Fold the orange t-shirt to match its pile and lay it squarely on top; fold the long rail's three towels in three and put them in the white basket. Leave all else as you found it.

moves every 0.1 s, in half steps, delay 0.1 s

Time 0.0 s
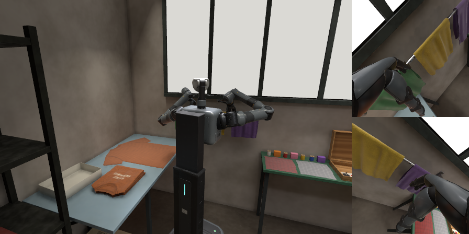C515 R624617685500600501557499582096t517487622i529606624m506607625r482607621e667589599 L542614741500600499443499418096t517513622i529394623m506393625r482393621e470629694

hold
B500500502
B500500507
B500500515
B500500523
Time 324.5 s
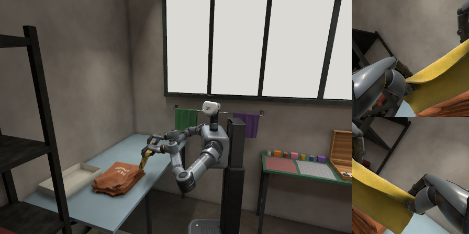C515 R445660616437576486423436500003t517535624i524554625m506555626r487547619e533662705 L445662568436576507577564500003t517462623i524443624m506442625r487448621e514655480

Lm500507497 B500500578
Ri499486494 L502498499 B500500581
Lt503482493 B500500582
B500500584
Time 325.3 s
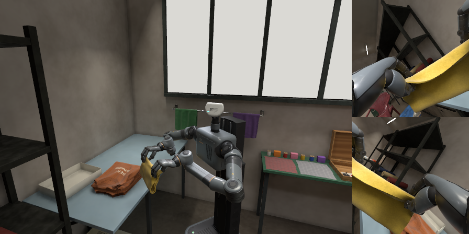C515 R448661547451576457433436463003t518535624i524554625m506555625r487547619e484662669 L471662505440577476567564537003t516462622i524443624m506442625r487448621e574655460

B500500580
B500500577
Rt501523491 B500500576
B500500572
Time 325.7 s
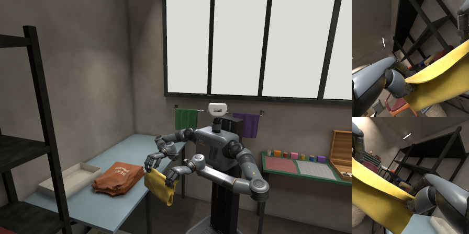C515 R462660516463576447444436447003t519535624i524554625m506555625r487547619e467662642 L495662481448577462557564552003t515462622i524443624m506442625r487448621e605655462

B500500568
B500500563
B500500559
B500500552
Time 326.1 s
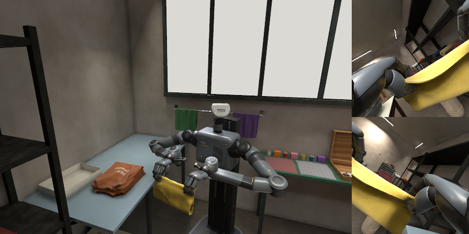C515 R479660493475576440456436437002t519535624i524554625m506554625r487547619e458662616 L518662465457576452545564562003t515462622i524443624m506442625r487448621e631655470

R499500503 L500500500 B500500547
B500500541
B500500535
L498500501 B500500529
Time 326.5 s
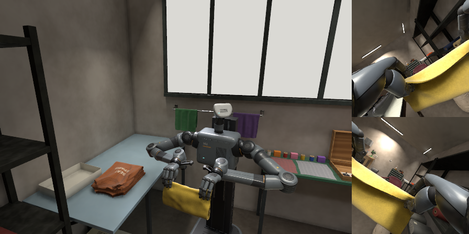C515 R494661480483576437465436432002t519535624i524554625m506554625r487547619e455662598 L536662458464576447536564568003t515462622i524443624m506442625r487448621e649655478

R496500501 B500500523
Li499511496 B500500517
R497500503500502500500 L498498501 B500500510
B502500503
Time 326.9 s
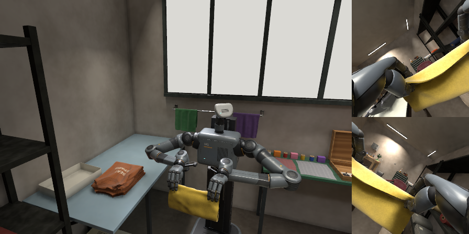C515 R501661474487576436470436429002t519535624i524554625m506554625r487547619e455662588 L545662455467576445531564570003t515462622i524443624m506442625r487448621e656655484

B509500499
R497500499 B521500499
B534500500
B546500500
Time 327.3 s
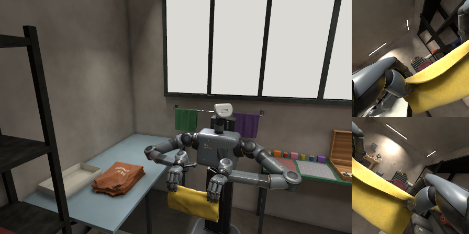C515 R499660470487576436469436430002t519535624i524554625m506554625r487547619e453662584 L542661450467576444531565570003t514462622i524443624m506442625r487448621e655655480

B554500500
B559500500
B561500500
B560500500
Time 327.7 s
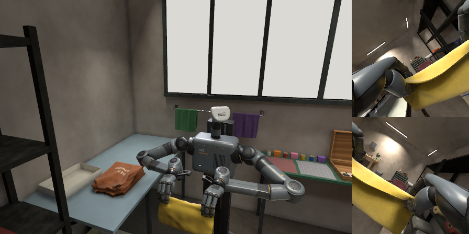C515 R488660446487576436469436430002t519535624i524554625m506554625r487547619e444662563 L532662427467576444531564570003t514462622i524443624m506442625r487448621e645655459

R500500500 B555500501
B547500501
B537500500
B527500500
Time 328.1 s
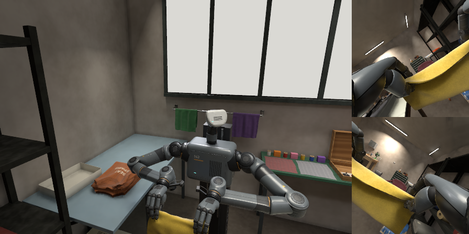C515 R478661423487576437469436429002t519535624i524554625m506554625r487547619e432662537 L522662404468577445531564570003t514462622i524443624m506442625r487448621e634655433

B513500500
B503500498
B502500492
B505500484
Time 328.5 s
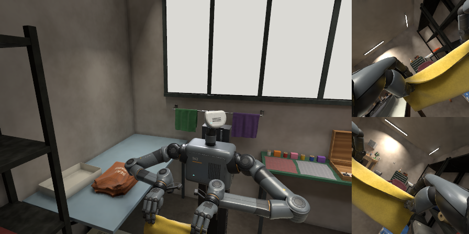C515 R477661421487576437469436430002t519535624i524554625m506554625r487547619e431662534 L520662401467577445531564570003t514462622i524443624m506442625r487448621e633655430

B508500476
R494504496 L496504495 B511500469
B514499463
B516499456
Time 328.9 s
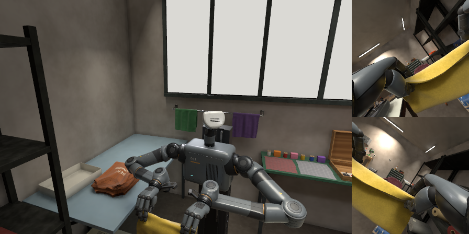C515 R466661424482576438464436432002t519535624i524554625m506554625r487547619e430662539 L508662401463577447536564568003t515462622i524443624m506442625r487448621e624655423

B518499451
R496500501 L498500501 B521499446
B523499440
B524498435
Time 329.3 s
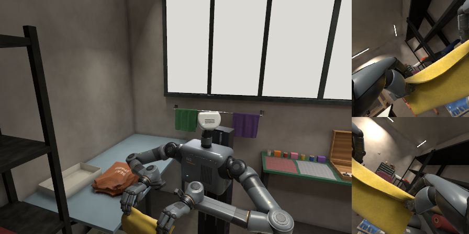C515 R446660432472576441454436439002t519535624i524554625m506554625r487547619e428662551 L484662403455576454546564561003t515462622i524443624m506442625r487448621e603655407

L498500501 B526498431
B527498428
B528498427
B529498423
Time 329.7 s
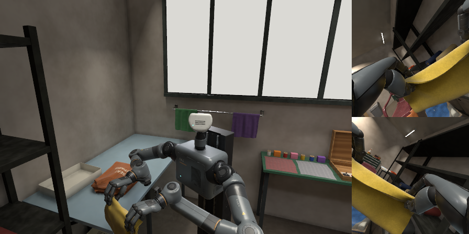C515 R420660449460576449441436450002t518535624i524554625m506554625r487547619e429662569 L451662413446577464559564549003t516462623i524443624m506442625r487448621e568656390

R501500502 B531498420
B531497418
B531497418
B531497418
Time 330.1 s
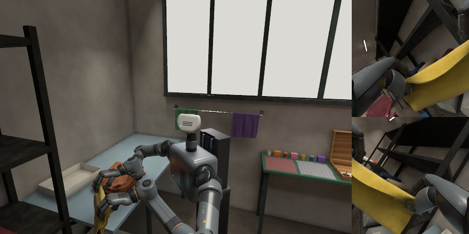C515 R396661475449576460431436466002t518535624i524554625m506555626r487547619e434662588 L417662431439577479569564533003t516462623i524443625m506442625r487448621e526656381

B530497422
B530497421
Lt502481493 B529497423
B528498426
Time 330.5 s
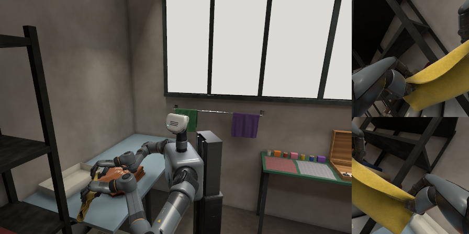C515 R379660505440576474425436485002t517535624i524554625m506555626r487547619e445662606 L388662458436577495575564515003t517462623i524443625m506443624r487448621e481656382

B527498431
Li499512495r500501500 B526498433
B524498436
Li499513495 B522498441
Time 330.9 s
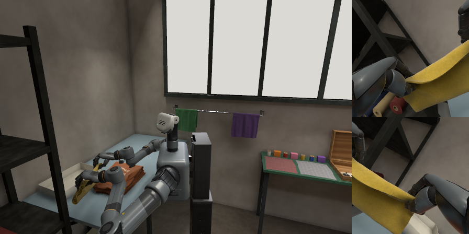C515 R371661535436576488423436502002t516535624i524554625m506555626r487547619e457662619 L370662487436577509577564498003t517462623i524442625m506442625r487448621e443656393

B520498447
R502498499 B518498452
L501498497 B516499458
B514499464
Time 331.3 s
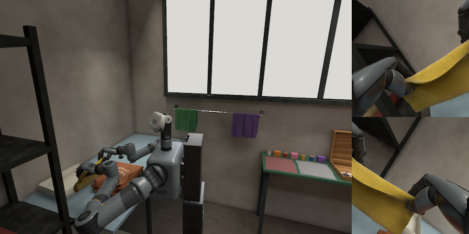C515 R369661558435576498424436514002t516536624i524554625m506555626r487547619e469662627 L360662511439577519575564486003t518462623i524442625m506443624r487449621e416656406

L501500497 B511499470
B508499476
R502498499 L503498497 B506499483
R501498497 L502498495 B503499490
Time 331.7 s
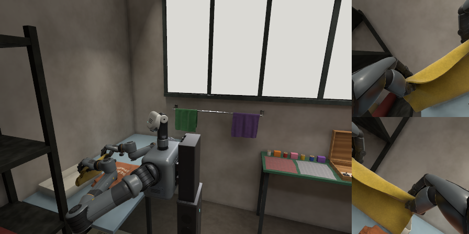C515 R370661569435576504426436520002t516536624i524554625m506556626r487547619e475662630 L357662523440577524574564480003t518462623i524442625m506443624r487449621e402656416

hold
hold
hold
hold
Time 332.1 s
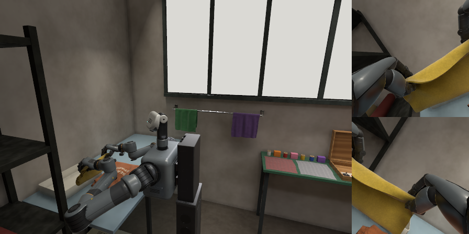C515 R370660570435576504426436521002t516536624i524554625m506556626r487547619e476662631 L357662524440576525574564479003t518462623i524442625m506443624r487449621e400655417

hold
hold
hold
B500500500
R500500500
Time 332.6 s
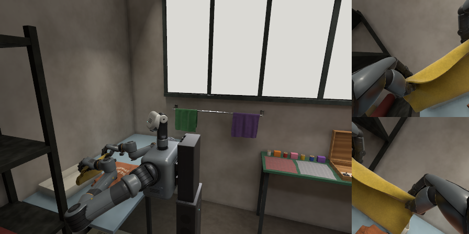C515 R370660570435576504426436521002t516536624i524554625m506556626r487547619e476662631 L357662524441576525574564479003t518462623i524442625m506443624r487449621e400655417

B500500491
B500500475
R503500503 L501500502 B500500461
L502500506 B500500462
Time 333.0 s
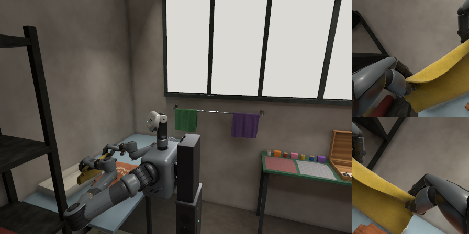C515 R372660573435576507427436523002t516536624i524554625m506556626r487547619e480662631 L357662528441576527573564477003t518462623i524442625m506443624r487449621e398655420

B500500477
R499498498
L497500493
hold
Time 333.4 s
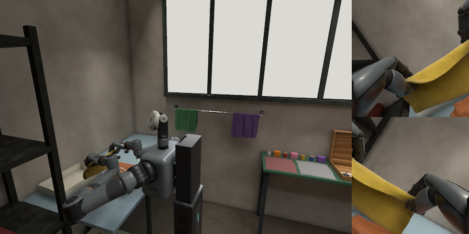C515 R378661584436576511429436529002t515536624i524553625m506556626r487547619e490662632 L360662540444576531571564471003t518462623i524442625m506443624r487449621e391656428

R500500500
hold
hold
hold
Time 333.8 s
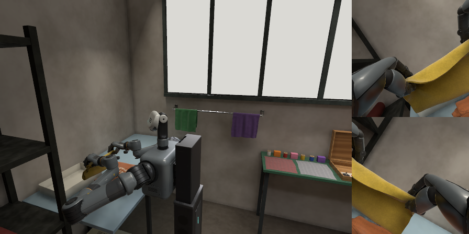C515 R377660583436576511429436528002t515536624i524553625m506556626r487547619e489662632 L359662538443576531571564471003t518462623i524442625m506443624r487449621e392656427

hold
hold
hold
hold
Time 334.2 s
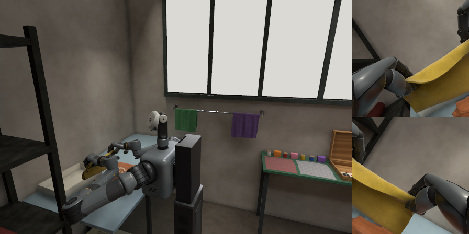C515 R377660582436576511429436528002t515536624i524553625m506556626r487547619e489662632 L359662538443576531571564471003t518462623i524442625m506443624r487449621e392656427

hold
Le504516505
Le513548506
L500500500e523574515
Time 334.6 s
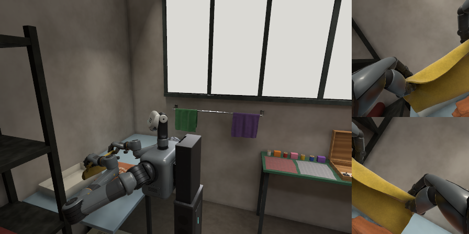C515 R377660582436576511429436528002t515536624i524553625m506556626r487547619e489662632 L359662538443576531571564471003t518462623i524442625m506443624r487449621e392657427

Le528584523
Le534584528
Le538582533
Le544580537
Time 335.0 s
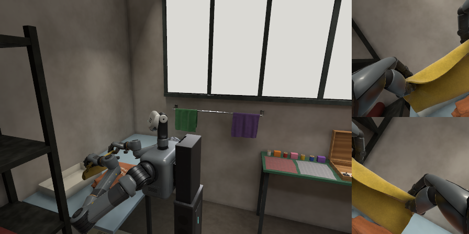C515 R377660583436576511429436528002t515536624i524553625m506556626r487547619e489662632 L359662538444577531571564471003t518462623i524442625m506443624r487449621e398674432

Le549576543
Le553572548
Le557566553
Le553554548
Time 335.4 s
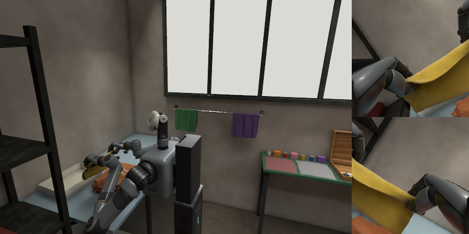C515 R377660583436576511429436528002t515536624i524553625m506556626r487547619e489662632 L359662538444577531571564471003t518462623i524442625m506443624r487449621e409691442

hold
hold
L500500500
hold
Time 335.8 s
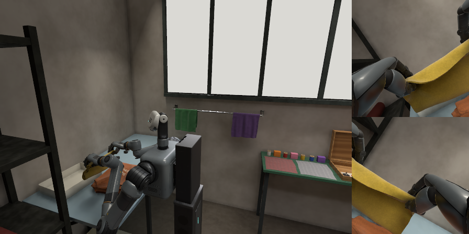C515 R377660583436576511429436528002t515536624i524553625m506556626r487547619e489662632 L359662538443577531571564471003t518462623i524442625m506443624r487449621e415698448

hold
hold
R489500504 L491498504
R478500509 L478498509
R467500515 L465500515
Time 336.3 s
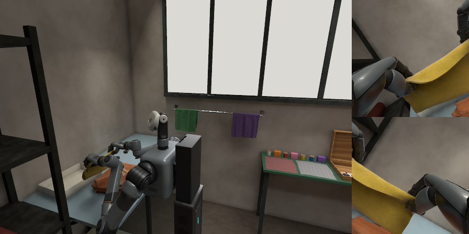C515 R376660583436576511429436528002t515536624i524553625m506556626r487547619e488662632 L358662539443576531571564472003t518462623i524442625m506443624r487449621e415698448

R458500518501500502500 L456500519
R450500521 L450498521501502502500
R448500522e470498494 L448500520
R447500523501500502500e470496494 L446500521501500502500
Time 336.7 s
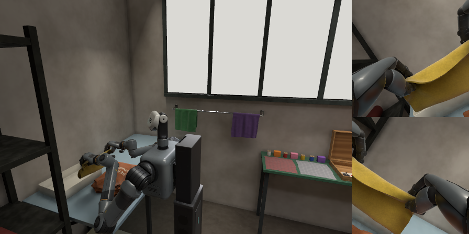C515 R367661587436576511429436528002t515536624i524553625m506556626r487547619e483664631 L349662543443576531571564471003t518462623i524442625m506443624r487449621e411696451

R445500523e469500492 L445498523
R445500523501502502500e469502492 L443498524501500502500
R447500523 L444498521
R446500521501500502500 L444498521501502504500
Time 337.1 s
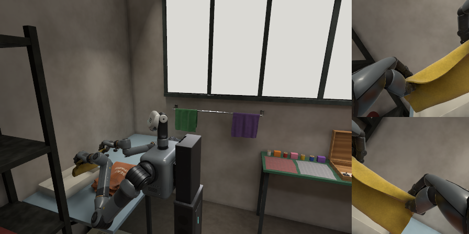C515 R355661592435575512430435528002t515536624i524553625m506556626r487547619e476663629 L337662548443576531570565471003t518462623i524442625m506443624r487449621e406692456

R444500521500500504500 L444498521
R444500521 L443500520
R444500521501502502500e465496486 L443500520501500502500
R443502520e462494485 L443500520
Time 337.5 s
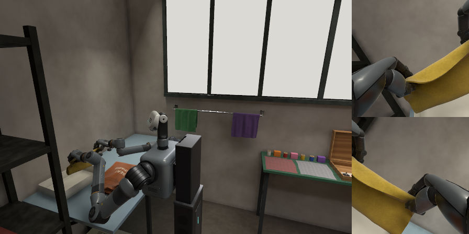C515 R343660597434574512431434529002t515536624i524553625m506556626r487547619e469664626 L324662553442575532569566471003t518462623i524442625m506443624r487449621e402688461

R443504518501500502500e463498482 L443502518501500504500
R444508515e464502479 L442506516
R446510514501500504500e464502478 L443510513
R449514511 L448512509
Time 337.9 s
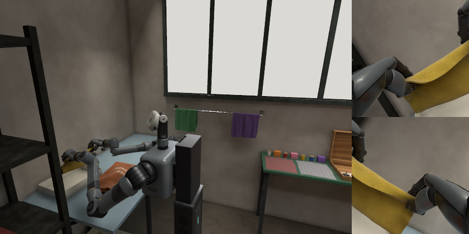C515 R330661601434574513431433529002t515536624i524553625m506556626r487547619e460663622 L311662557441574532568567471003t518462623i524442625m506443624r487449621e397684466

R455514506 L455514506501502502500
R467514502 L467514502
R477514500501500502500 L476512499503500501500
R489508498 L489508498
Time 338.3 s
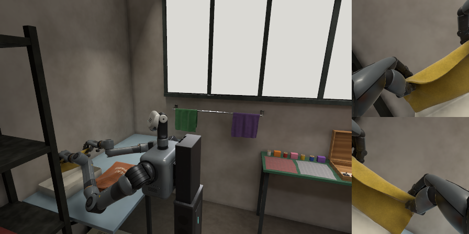C515 R319665603433573513432432528002t515536624i524553625m506556626r487547619e453664617 L301666559441574532568567471003t518462623i524442625m506443624r487449621e395681469

L497502499
hold
hold
hold
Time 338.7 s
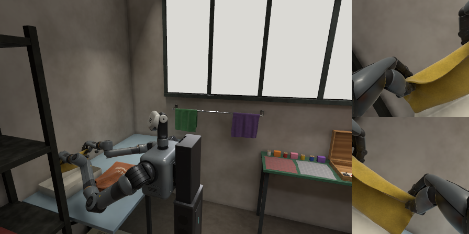C515 R318666603432572513433432528002t515536624i524553625m506556626r487547619e452664616 L299667559440573533568568472003t518462623i524442625m506443624r487449621e395681469

L500500500
R498500501 L498500501
R494502502 L494502500
R488504502499500498500 L487504501
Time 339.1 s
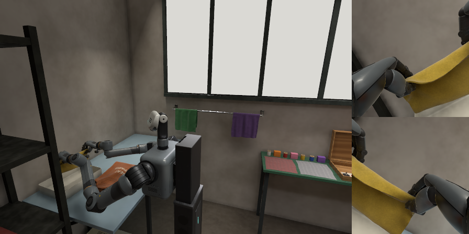C515 R317666603432572513433432528002t515536624i524553625m506556626r487547619e451664615 L299667559440573533568568472003t518462623i524442625m506443624r487449621e395680470

R480508503 L477508502497500499500
R472510504499500498500 L472510504
R470514505499500496500 L470514505499500498500
R470516505 L469516503499500496500
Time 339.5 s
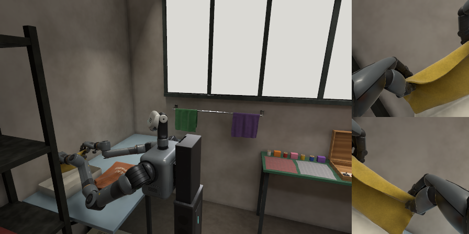C515 R312668604434574513431433529002t515536624i524553625m506556626r487547619e448664613 L294669560441574532568567471003t518462623i524442625m506443624r487449621e394678472

R470518505499500498500 L469518503499500496500
R470520505499500496500 L470520505499500496500
R472522506499502496500 L472524504499500496500
R474526506499502496500 L474526504499500496500
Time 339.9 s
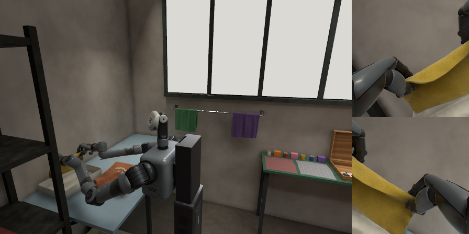C515 R306672605436576512430435529002t515536624i524553625m506556626r487547619e443663608 L287674561443576531570564470003t518462623i524442625m506443624r487449621e392675476

R478528504498500494500 L478530504499500496500
R484532504498500494500 L482530503499500496500
R486532503499500496500 L485532501499500496500
R488534502499500496500e487496482 L488534502499500496500
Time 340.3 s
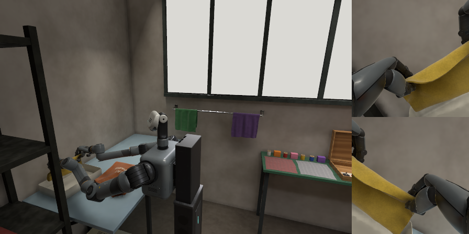C515 R301679606439578511427439531002t515536624i524553625m506556626r487547619e438663602 L282681562446578530572562469003t518462623i524442625m506443624r487449621e392672480

R491534504499500496500 L490536502496500495500
R493536503498500494500 L492536501496500495500
R496536501497500493500 L494534500498500494500
R500534500497500493500 L497534499497500493500
